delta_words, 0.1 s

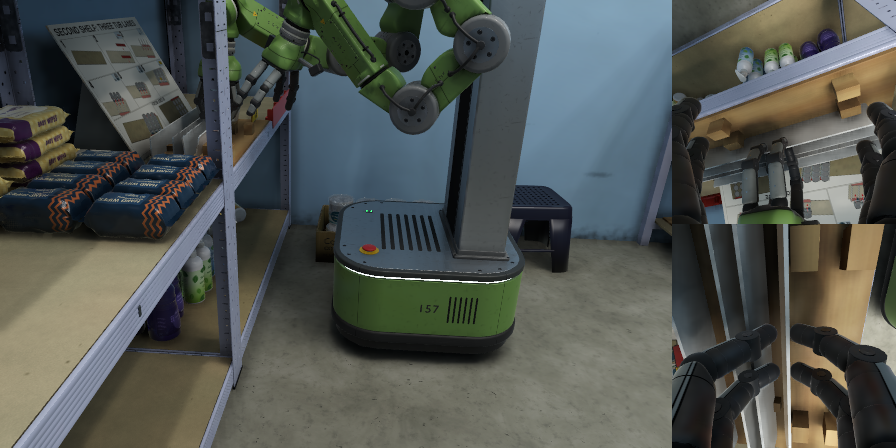R -267 279 1271, -11 99 1, 99 11 -6, 9, tips 18 -12 146, 18 12 146, -18 12 147, -18 -12 146. L -148 226 1203, -40 91 12, -45 -8 -89, 126, tips 18 74 147, 18 -74 147, -18 -74 147, -18 74 147. Base. Camera 817, 1 39 92, 100 -3 0

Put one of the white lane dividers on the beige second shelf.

R right 0 tipaway 0 close 4t500504500i500497500m500496500r500503500 L tipaway 0i500500500m500501500r500501500 B500500500
